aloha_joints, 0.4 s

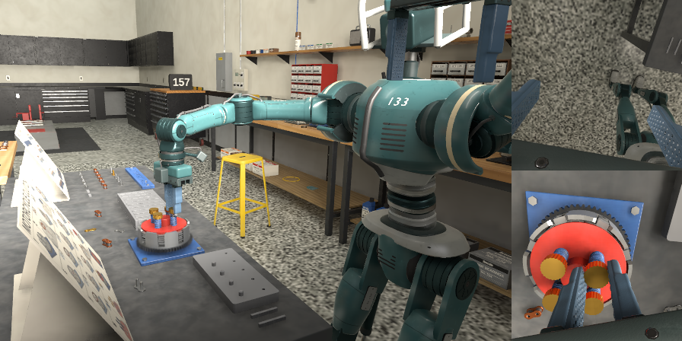R joints 89 42 -95 75 91 -83 -167, 557 -278 1002, 1 0 -100, -33 94 0, 23. L joints -22 138 35 67 130 -108 8, 435 408 1360, 0 0 -100, 0 -100 0, 110. Torso joints 473. Base. Camera 836 738 1355, -45 -86 -23, -89 46 1
[-0.387, 2.402, 0.613, 1.165, 2.267, -1.892, 0.131, 1.00, 1.553, 0.734, -1.666, 1.302, 1.583, -1.456, -2.908, 0.21, 0.473, 0.000, 0.000, 0.000]

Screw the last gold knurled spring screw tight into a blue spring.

[-0.388, 2.402, 0.613, 1.164, 2.267, -1.892, 0.131, 1.00, 1.540, 0.732, -1.667, 1.298, 1.577, -1.444, -2.909, 0.00, 0.473, 0.000, 0.000, 0.000]
